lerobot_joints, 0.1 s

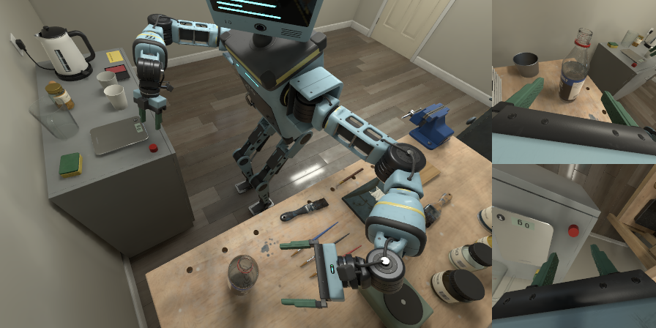R joints 124 26 -92 97 -96 79 -141, 556 -67 111, 27 11 -96, -54 84 -5, 62. L joints 107 104 -84 77 -24 63 -79, 427 644 177, 76 -50 -42, -55 -83 0, 110. Torso joints 410. Camera 601 672 755, -35 -49 -80, -86 50 7
{"right_j1.pos": 124.3, "right_j2.pos": 26.0, "right_j3.pos": -92.3, "right_j4.pos": 97.1, "right_j5.pos": -95.5, "right_j6.pos": 79.1, "right_j7.pos": -141.1, "right_grip.pos": 56, "left_j1.pos": 107.0, "left_j2.pos": 104.2, "left_j3.pos": -83.7, "left_j4.pos": 77.1, "left_j5.pos": -24.2, "left_j6.pos": 62.6, "left_j7.pos": -78.9, "left_grip.pos": 100, "t1.pos": 410.5}

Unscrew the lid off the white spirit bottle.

{"done": true}
